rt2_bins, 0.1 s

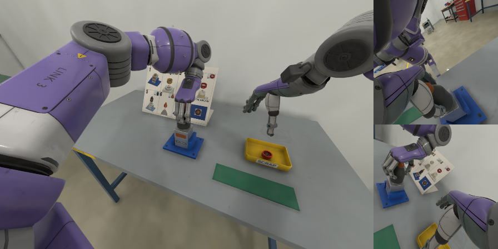R 563 30 1016, 0 0 -100, 77 64 0, 96, tips 15 -12 123, 21 106 124, 4 107 125, -13 107 121. L 520 265 972, 0 -1 -100, 98 19 0, 47, tips 16 -16 124, 21 -79 125, 5 -77 125, -12 -70 122. Base. Camera 186 45 1225, 68 43 -59, 53 -85 0

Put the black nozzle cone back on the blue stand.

0 128 128 128 128 128 128 0 128 128 128 128 128 128 128 128 128 128 128 128 128 128 128 127 128 130 127 128 128 128 128 128 128 128 128 128 128 127 128 128 128 128
